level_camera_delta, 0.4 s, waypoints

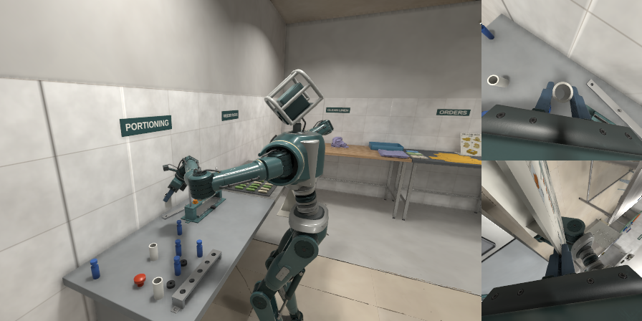R 349 451 1463, 13 68 -72, 80 -50 -33, 2. L -351 452 1019, -57 82 0, 2 1 100, 31. Base. Camera 638, 0 25 97, 100 -1 0

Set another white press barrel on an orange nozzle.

R500500500500500500498 L531465633501552500495
